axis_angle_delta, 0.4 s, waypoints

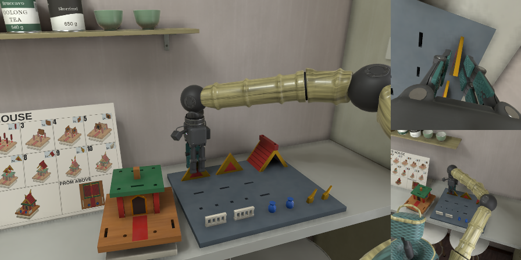R 834 73 69, 0 0 -100, 100 6 0, 29. Camera -17 289 535, 90 -23 -36, -25 -97 -2

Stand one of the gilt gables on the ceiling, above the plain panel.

position: 0.0 0.0 -0.2; rotation: -0.20 0.19 -0.96 0.1; gripper: 0.0
